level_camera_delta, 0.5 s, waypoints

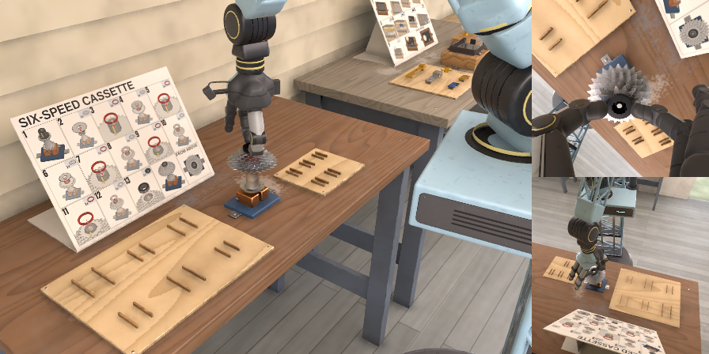R -34 547 1097, -1 100 -1, -24 1 97, 31, tips 0 -29 158, 30 111 168, 0 25 160, -30 111 168. Camera 693, 0 50 87, 100 0 0

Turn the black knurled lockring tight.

R500502499500616499485t500512494i500495503m500482492r500495503
